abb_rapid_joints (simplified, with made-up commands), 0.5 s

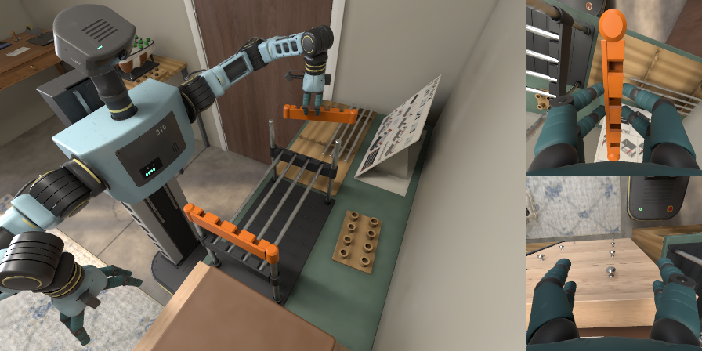R joints 139 96 -113 135 -75 111 133, 302 -340 255, 0 0 -100, 0 100 0, 112, tips 19 -66 131, 19 66 131, -19 66 131, -19 -66 131. L joints 119 84 -94 104 99 -112 -48, 393 431 294, 1 0 -100, -35 94 0, 17, tips 18 15 130, 19 -18 131, -19 -18 131, -19 15 130. Torso joints 620. Base. Camera 707 -274 835, -41 52 -75, 83 55 -7
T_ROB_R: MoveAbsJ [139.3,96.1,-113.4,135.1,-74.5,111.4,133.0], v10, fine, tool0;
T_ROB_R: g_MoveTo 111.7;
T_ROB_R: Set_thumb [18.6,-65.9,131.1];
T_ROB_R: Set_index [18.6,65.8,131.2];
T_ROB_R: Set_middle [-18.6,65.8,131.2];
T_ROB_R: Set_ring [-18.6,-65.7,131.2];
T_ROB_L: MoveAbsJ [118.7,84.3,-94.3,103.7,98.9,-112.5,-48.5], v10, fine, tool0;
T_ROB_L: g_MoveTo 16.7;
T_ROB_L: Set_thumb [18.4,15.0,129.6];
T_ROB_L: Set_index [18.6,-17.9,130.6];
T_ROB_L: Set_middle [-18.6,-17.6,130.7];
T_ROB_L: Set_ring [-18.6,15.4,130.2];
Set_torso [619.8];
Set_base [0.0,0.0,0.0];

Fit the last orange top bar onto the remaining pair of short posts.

T_ROB_R: MoveAbsJ [139.5,96.0,-113.3,135.0,-74.2,111.5,133.0], v10, fine, tool0;
T_ROB_R: Set_thumb [18.6,-65.8,131.2];
T_ROB_R: Set_index [18.6,65.7,131.2];
T_ROB_R: Set_middle [-18.6,65.7,131.2];
T_ROB_L: MoveAbsJ [127.8,78.7,-100.2,100.1,102.1,-114.6,-21.1], v80, fine, tool0;
T_ROB_L: g_MoveTo 1.7;
T_ROB_L: Set_thumb [18.4,-12.0,114.6];
T_ROB_L: Set_index [18.6,25.6,98.9];
T_ROB_L: Set_middle [-18.6,26.4,97.7];
T_ROB_L: Set_ring [-18.6,-25.5,100.2];
Set_torso [618.3];
Set_base [0.1,-0.1,0.0];
